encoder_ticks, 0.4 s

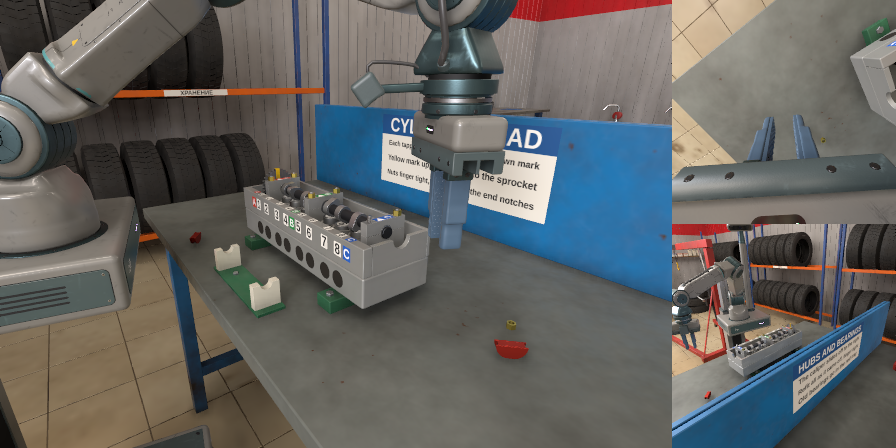R joints 13 50 -51 77 39 71 129, 513 -398 1009, 0 0 -100, 27 96 0, 21. Torso joints 544. Base. Camera 258 -699 1156, 37 86 -34, 92 -40 -1
2194,2620,1465,2924,2497,2857,3521,21,544,0,0,2048

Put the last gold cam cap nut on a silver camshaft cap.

2196,2619,1465,2926,2497,2855,3518,21,544,19,1,2086
